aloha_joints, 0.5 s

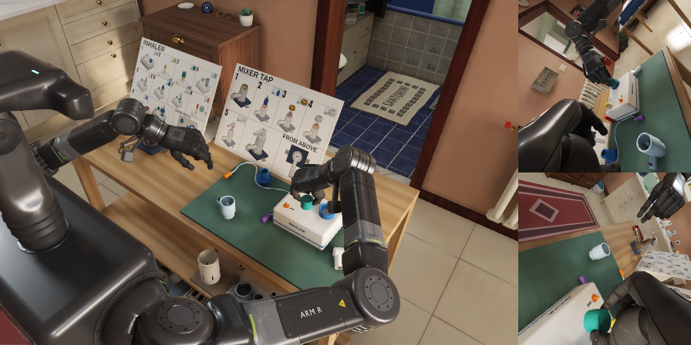R joints 68 30 -58 73 96 -76 -80, 555 -102 139, 29 9 -95, -31 95 0, 14, tips 15 25 124, 15 65 125, 6 44 65, -9 41 57, -21 40 52. L joints 38 54 -29 125 73 -63 -19, 434 163 202, 34 -11 -93, -39 88 -25, 24, tips 15 -20 124, 15 -74 125, 6 -44 74, -10 -40 66, -22 -39 60. Torso joints 334. Base. Camera -96 -452 883, 59 46 -66, 61 -79 -1
[0.667, 0.943, -0.503, 2.176, 1.272, -1.101, -0.324, 0.25, 0.015, -0.020, 0.124, 0.015, -0.074, 0.125, 0.006, -0.044, 0.074, -0.010, -0.040, 0.066, -0.022, -0.039, 0.060, 1.181, 0.522, -1.011, 1.279, 1.672, -1.325, -1.389, 0.15, 0.015, 0.025, 0.124, 0.015, 0.065, 0.125, 0.006, 0.044, 0.065, -0.009, 0.041, 0.057, -0.021, 0.040, 0.052, 0.334, 0.000, 0.000, 0.000]

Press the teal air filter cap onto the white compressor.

[0.666, 0.944, -0.502, 2.179, 1.271, -1.101, -0.322, 0.26, 0.015, -0.020, 0.124, 0.015, -0.074, 0.125, 0.006, -0.043, 0.074, -0.010, -0.040, 0.066, -0.022, -0.040, 0.060, 1.256, 0.293, -1.037, 0.989, 1.568, -1.227, -1.333, 0.00, 0.020, 0.063, 0.109, 0.021, 0.031, 0.108, 0.007, 0.045, 0.063, -0.010, 0.042, 0.056, -0.021, 0.041, 0.051, 0.334, 0.000, 0.000, 0.000]
